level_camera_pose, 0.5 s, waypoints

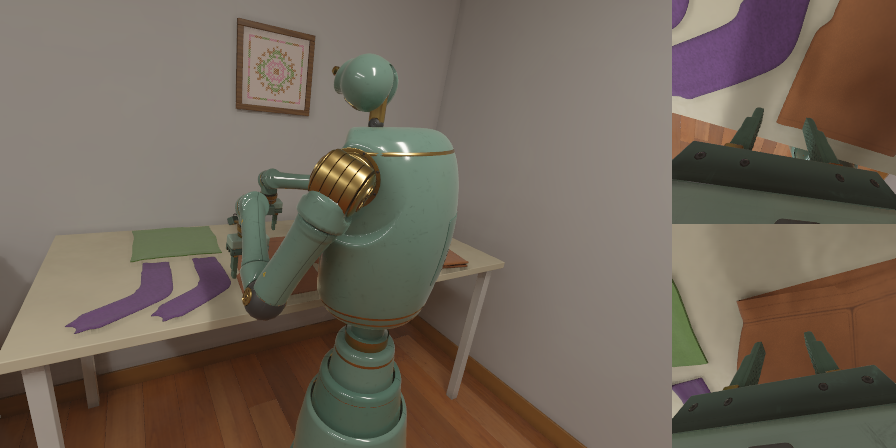R -238 482 1324, -7 99 13, 87 0 49, 56. L -218 479 914, -8 99 7, 82 3 57, 56. Base. Camera 564, 3 31 95, 99 -11 0
R440621581493599513587500549056 L445620478492599507582503557056 B500500500

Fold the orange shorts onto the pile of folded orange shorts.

R428625582496600507587500549045 L453624483499600500587501549045
